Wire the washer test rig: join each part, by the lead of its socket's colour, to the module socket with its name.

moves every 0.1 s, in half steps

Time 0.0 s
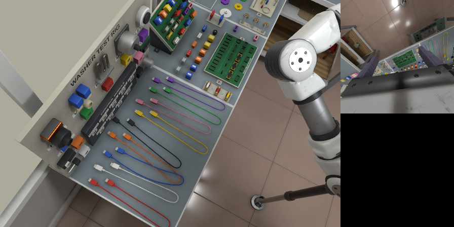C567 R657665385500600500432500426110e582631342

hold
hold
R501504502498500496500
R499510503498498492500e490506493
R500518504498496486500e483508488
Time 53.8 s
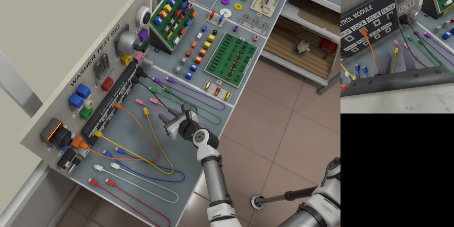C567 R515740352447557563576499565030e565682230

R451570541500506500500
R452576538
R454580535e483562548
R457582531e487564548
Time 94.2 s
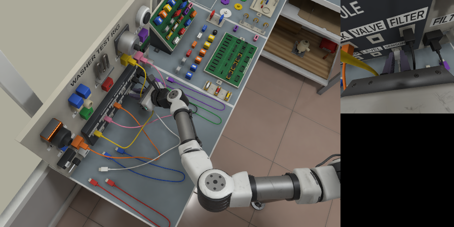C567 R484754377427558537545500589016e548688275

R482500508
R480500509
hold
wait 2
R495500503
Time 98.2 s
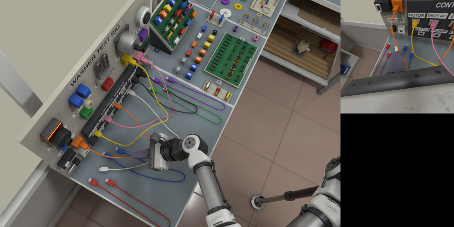C567 R489734308418558500499500600000e566672228

hold
R500500500
hold
R495506498500498500500
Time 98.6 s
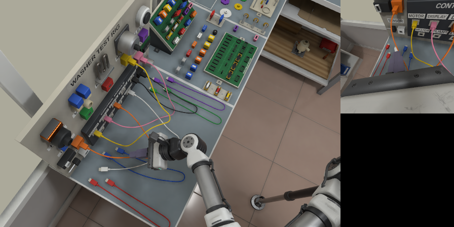C567 R489734308418557500499500600000e566673228

R477522489500494500500
R456544481500488500500
R441562477500486500500
R435574475500488500500
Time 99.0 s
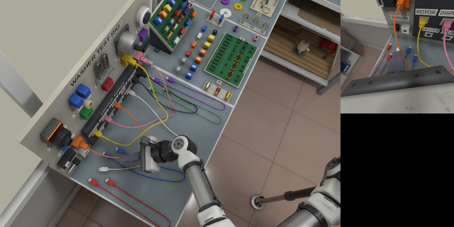C567 R481742305418558494492499600000e564678231

R440582475500492500500
R445586477
R450588482
R453580484
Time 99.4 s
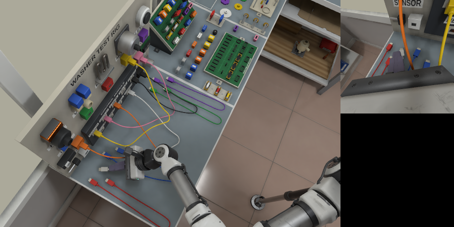C567 R468760300419558491488499599000e561689237

R462556500
R473530513500500500527
R487512515
hold
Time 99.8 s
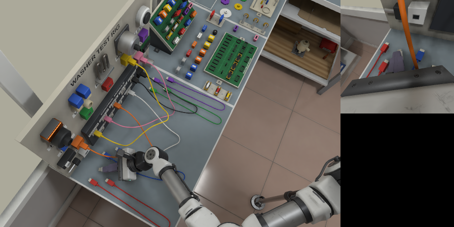C567 R462768301419558491488499599000e559695243

R500500500
hold
hold
hold
hold
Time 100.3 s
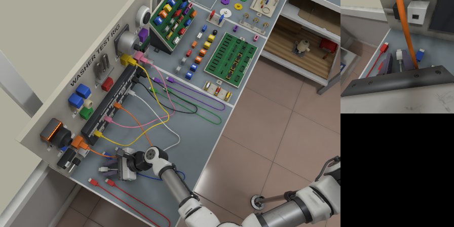C567 R462768301419558491488499599027e559695243

R496506502500504500500
R495514504500506500500
R495518504498506501500
R495516504499506503500
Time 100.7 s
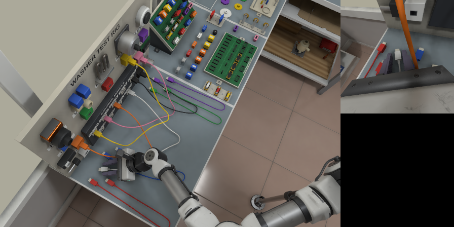C567 R461770302418557493492500600027e559696243

R496510502501504502500
hold
hold
R500498500500500500473
hold
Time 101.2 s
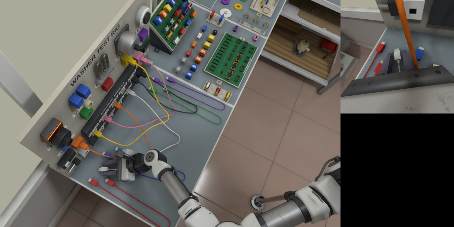C567 R461771302418557495493499600027e560697243

R500500500
hold
hold
hold
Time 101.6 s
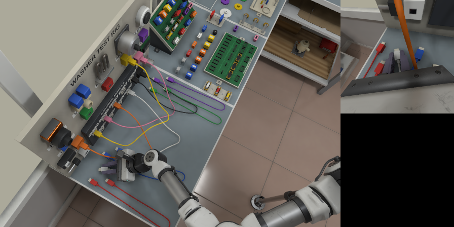C567 R461771302418557495493499600016e560697243

R504498500
R525486497
R547472496500502500500
R556456496500508500500
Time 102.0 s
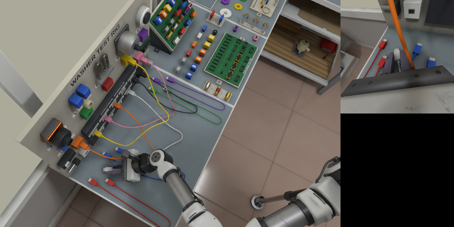C567 R468767302418557496494499600016e561695239

R548448500499516498500
R529446504499524498500
R510452511500530500500
R487464515500534500500
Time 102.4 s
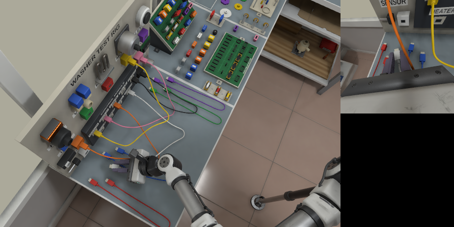C567 R473757303419557510512500599016e565685230

R470478516500536500500
R454490515499534498500
R446496516501534497500
R443498520502530499500
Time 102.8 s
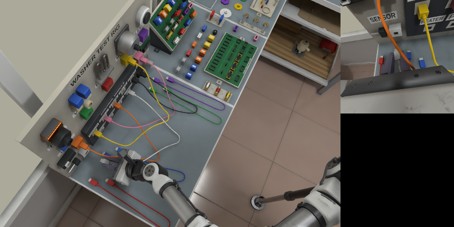C567 R463755307424558530536499593016e563678232

R445500519500526500500
R451498518500516500500
R459496517
R476498511
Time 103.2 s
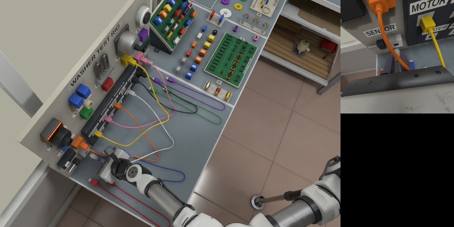C567 R453754311427558537545499589016e558674241

hold
hold
hold
R494502505501500502500
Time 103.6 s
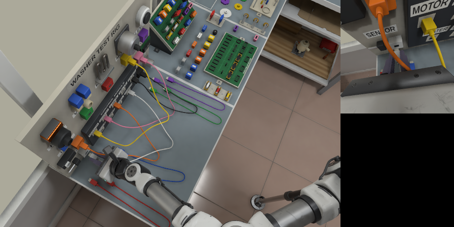C567 R453754311427557537545499589016e557674242

R486502509
R485502509
R485500507
R485500507
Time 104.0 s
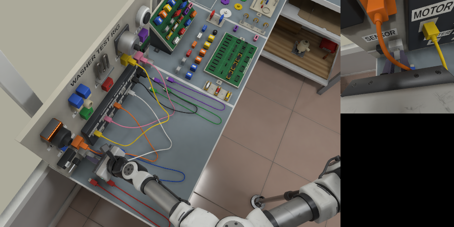C567 R450755312427557537545499589016e556675244

R485500507
R482500508
R482500508
R484500508
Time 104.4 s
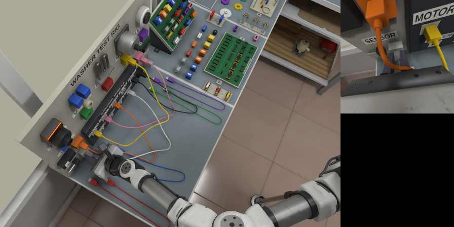C567 R449755313427557537545499589016e554674247

hold
hold
R496500502
R502500499
hold
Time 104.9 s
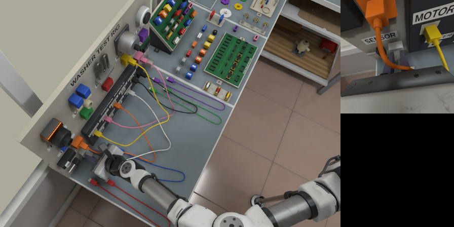C567 R449755313427557537545499589016e555675247

R502500499
hold
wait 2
R502500499500500500510
hold
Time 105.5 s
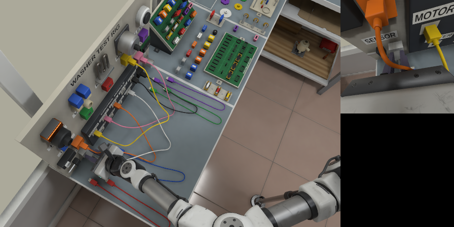C567 R449755313426557537545499589016e555675246

hold
hold
hold
hold
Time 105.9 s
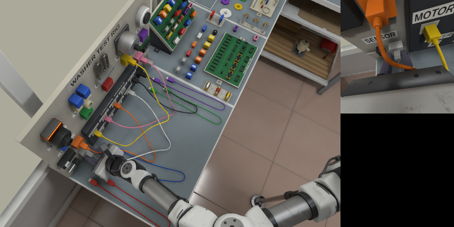C567 R449755313427557537545499589026e555675246

R505500496
R528496485500496500500
R554488473500492500500
R571472467500490500500
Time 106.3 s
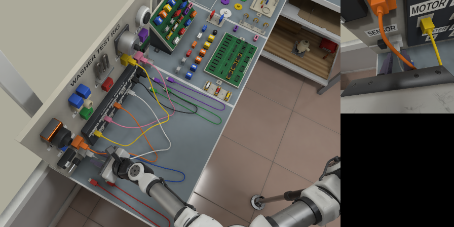C567 R457753309425557534541499591026e558675240

R570456465500490500500
R551432476
R525410488
R511398495
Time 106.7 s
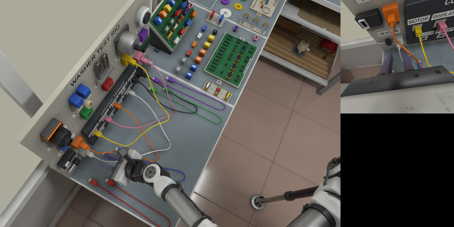C567 R466738305424557532538499592026e565664230

R514400496499500498474
R535416499500502500500
R561438507500504500500
R585468511500506500500e541472465
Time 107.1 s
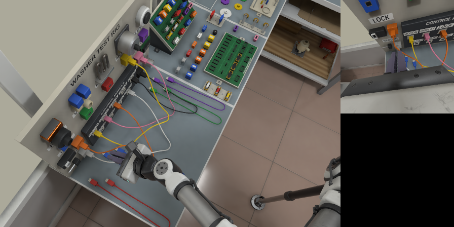C567 R475722305425557533540500592000e571646229

R597488514500508500500e543494456
R601504517500508500500
R598514521500508500500
R582536528
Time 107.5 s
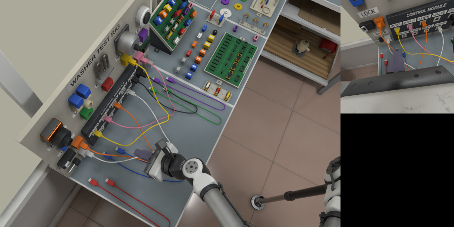C567 R496724308427557537545500589000e579646220

R562554533
R536558530
R519546522499502498500
R507526510
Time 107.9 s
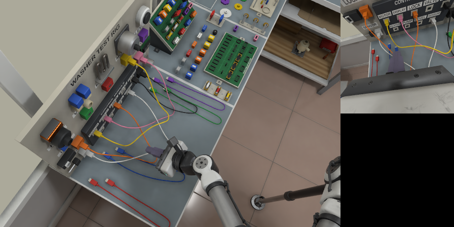C567 R503734314427558537546500589000e577658218

R502510504
R500502500
hold
R496502500
R476520505
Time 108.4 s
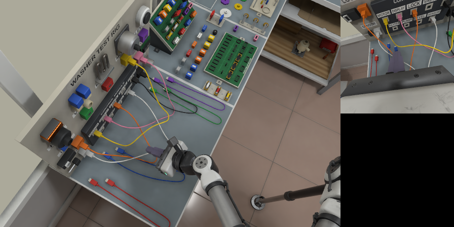C567 R503735314427558537546500589000e576659219

R454540510502498499500
R439558515502496499500
R434568515
R437578512
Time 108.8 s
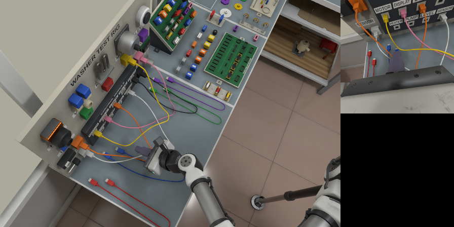C567 R491745317427558536544499590000e569669224

R441584510
R445586510
R450580510
R462562513
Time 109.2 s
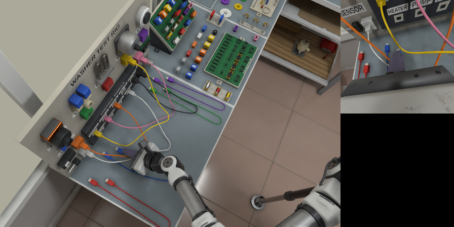C567 R479762319427558536544499590000e564683232

R475540518501498502527
R489516514
R497504504500500500500
R500498500
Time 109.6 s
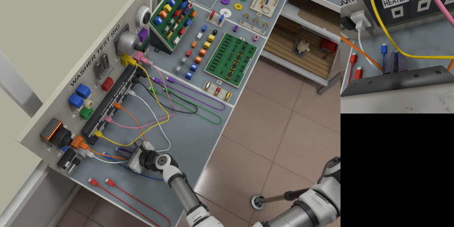C567 R476768321426557536543499590015e562688236

R500500500
hold
hold
hold
R498506501
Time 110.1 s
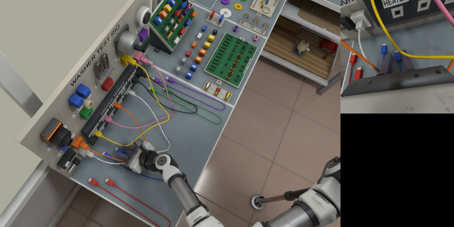C567 R476768321426557536544499590027e562688236

R496514502500498500500
R496518502
R496516500
R497510499
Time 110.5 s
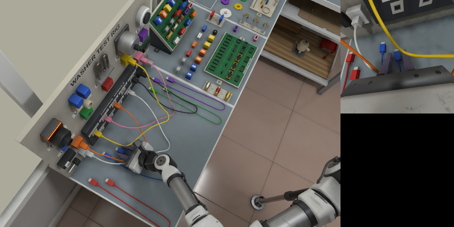C567 R475771322426557536543499590027e562691237

R500504500
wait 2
R500500500500498500473
hold
R500500500500500500500
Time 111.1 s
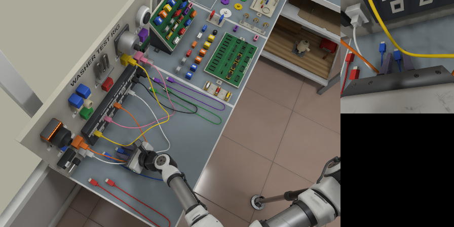C567 R475771322426557535542499591027e562691237

hold
hold
R500500500
R515490493
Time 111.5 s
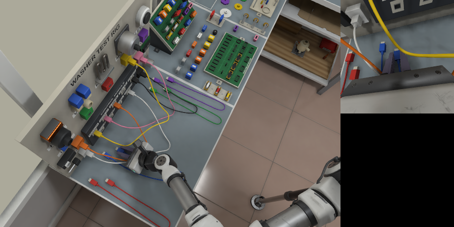C567 R475771322426557535542499591016e562691237

R539474480e523484460
R555448472e532464445
R557422476
R551406485
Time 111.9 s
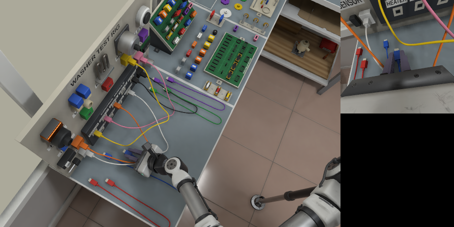C567 R485761317426557535542499591016e567684228

R545398492
R540392495
R538390496
R533392504500502500500
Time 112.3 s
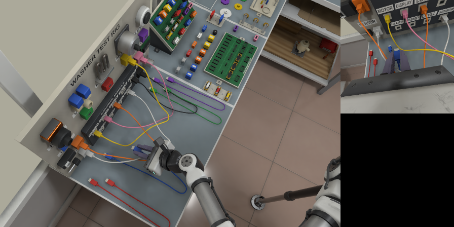C567 R494740315426557535543499590016e571664223

R523396516
R498418538
R464454565
R439482586e439498577
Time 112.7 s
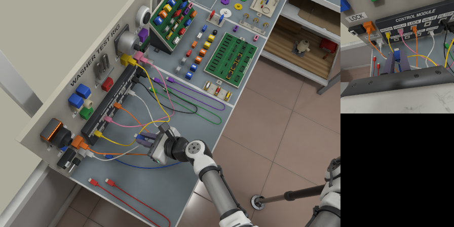C567 R494723323426557536543499590016e570649229

R430498592e437510582
R432510587500502500500e441522582
R436526581
R449554561
